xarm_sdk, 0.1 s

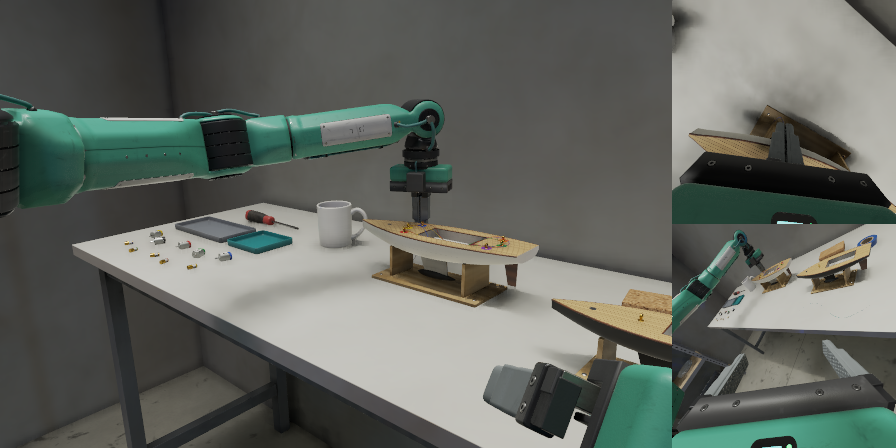R 608 -66 975, -2 90 -43, 89 -18 -42, 110. L 622 709 882, 0 0 -100, 92 -40 0, 1. Camera 477 -300 1153, -2 97 -25, 100 1 -4
right.set_servo_cartesian([608.0, -66.1, 974.9, -136.2, -53.1, 40.8])
right.set_gripper_position(850)
left.set_servo_cartesian([622.1, 709.5, 881.8, 179.8, 0.2, 66.5])
left.set_gripper_position(7)

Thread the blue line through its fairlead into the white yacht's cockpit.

right.set_servo_cartesian([607.8, -66.1, 975.1, -136.1, -53.2, 40.8])
left.set_servo_cartesian([622.5, 711.3, 891.1, 179.8, 0.2, 66.5])
left.set_gripper_position(39)
